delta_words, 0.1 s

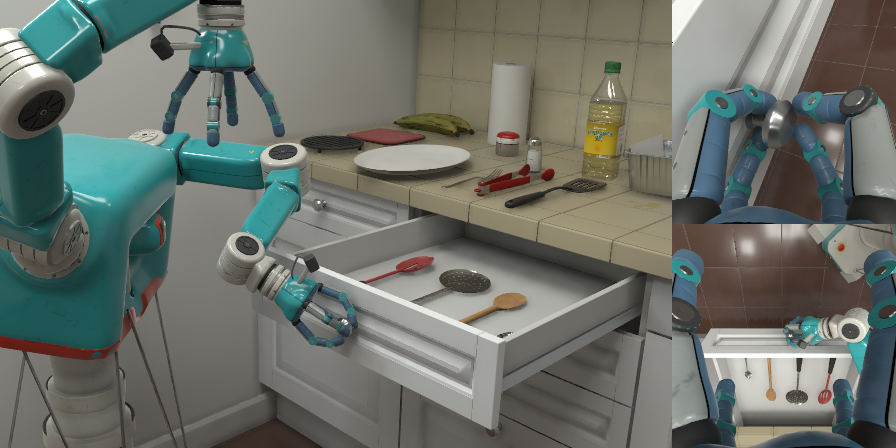R -145 181 1006, 0 100 0, 4 0 100, 126, tips 0 -73 123, 72 0 123, 0 72 123, -72 0 123. L 24 553 1187, 84 50 -23, -2 -38 -92, 20, tips 0 18 120, 16 0 121, 0 -16 120, -19 0 121. Camera 1347, 0 30 96, 100 -2 0

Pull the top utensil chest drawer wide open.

R right 0 tipaway 0m500500500 L left 29 up 3 near 27 cw 1 close 15t500495498i489501494m498510495r516501492
